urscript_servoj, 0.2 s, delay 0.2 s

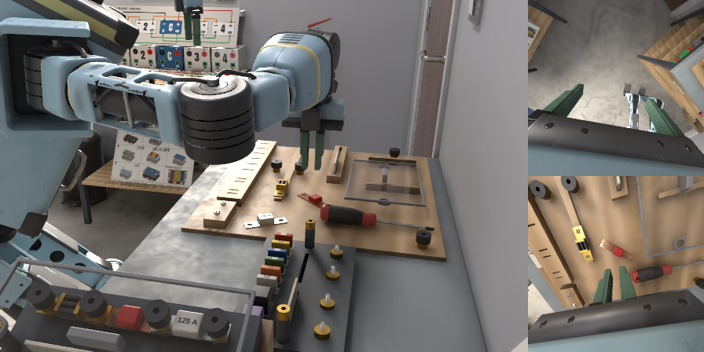R joints 116 58 -78 105 -90 99 -12, 503 -318 900, -1 0 -100, 85 -52 0, 14. L joints 13 120 34 113 121 -90 37, 418 369 1046, 0 0 -100, 0 -100 0, 110. Torso joints 345. Base. Camera 128 -1147 1255, 29 87 -39, 95 -32 0
servoj([2.0253, 1.0146, -1.3546, 1.8405, -1.5785, 1.7202, -0.2010]) # right
rq_move(224) # right
servoj([0.2190, 2.0948, 0.5991, 1.9714, 2.1081, -1.5669, 0.6412]) # left
rq_move(0) # left
set_torso([0.345])
set_base([0.000, 0.000, 0.0000])

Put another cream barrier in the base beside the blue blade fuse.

servoj([2.0348, 0.7094, -1.3700, 1.5775, -1.6398, 1.7177, -0.1738]) # right
servoj([0.2198, 2.0940, 0.5992, 1.9714, 2.1084, -1.5673, 0.6410]) # left
